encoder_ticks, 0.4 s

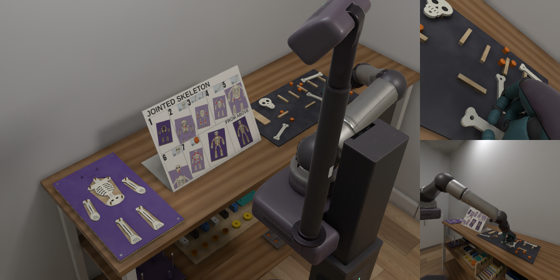R joints 85 81 45 55 -15 38 -65, 425 -553 34, 0 0 -100, 100 -8 0, 1, tips 18 34 106, 19 57 108, 6 44 68, -9 41 60, -21 41 54. Torso joints 737. Base. Camera -570 926 1364, 57 -49 -66, -65 -76 0
3019,2968,2566,2672,1878,2482,1311,1,18,34,106,19,57,108,6,44,68,-9,41,60,-21,41,54,737,0,0,2048

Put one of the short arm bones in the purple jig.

3090,2824,2591,2929,1870,2408,1357,0,18,38,104,20,51,105,6,44,64,-10,41,57,-21,41,52,737,0,0,2048
